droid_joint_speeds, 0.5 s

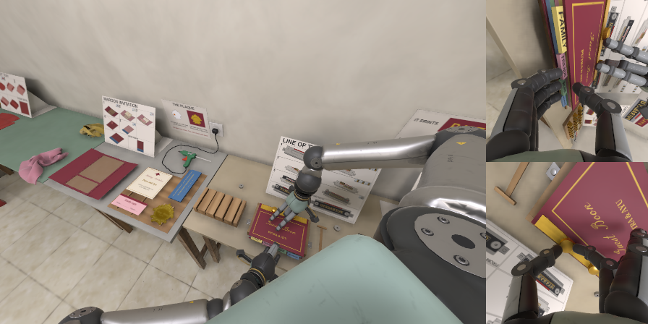R joints 74 78 -104 124 -67 -19 41, 336 -374 87, 0 0 -100, -3 100 0, 15, tips 0 -16 143, 23 96 135, 0 16 145, -23 94 136. L joints 34 12 -113 108 28 -48 -147, 256 -229 67, 37 -72 -58, 25 -52 81, 16, tips 0 18 144, 23 -16 146, 0 -16 147, -23 -16 146. Torso joints 829. Base. Head -26 46. Camera 124 -36 757, 62 -30 -72, -44 -90 0

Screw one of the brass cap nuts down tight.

[0.09, -0.01, -0.10, 0.01, 0.02, 0.00, -2.06, 0.76, 0.000, -0.001, 0.000, 0.000, 0.009, -0.008, 0.000, 0.000, 0.001, 0.000, 0.005, -0.005, 0.00, 0.00, -0.01, 0.00, 0.01, 0.00, -0.01, 0.87, 0.000, 0.000, 0.000, 0.000, 0.000, 0.000, 0.000, 0.000, 0.000, 0.000, 0.000, 0.000, 0.000, 0.000, 0.000, 0.000, 0.00, 0.00]
